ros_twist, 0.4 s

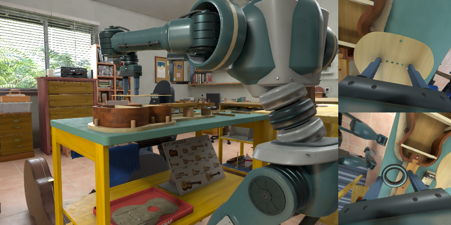R 348 110 1016, 0 1 -100, 71 71 0, 69. L 572 240 964, 1 0 -100, 97 23 1, 74. Base. Camera -426 604 962, 87 -49 -8, -49 -87 0

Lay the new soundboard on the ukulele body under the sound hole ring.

right_twist: {linear: {x: 0.000, y: 0.000, z: 0.000}, angular: {x: 0.00, y: 0.00, z: 0.00}}
right_gripper: {position: 0.067}
left_twist: {linear: {x: 0.000, y: 0.000, z: 0.000}, angular: {x: 0.00, y: 0.00, z: 0.00}}
left_gripper: {position: 0.064}
cmd_vel: {linear: {x: -0.001, y: 0.040}, angular: {z: 0.474}}
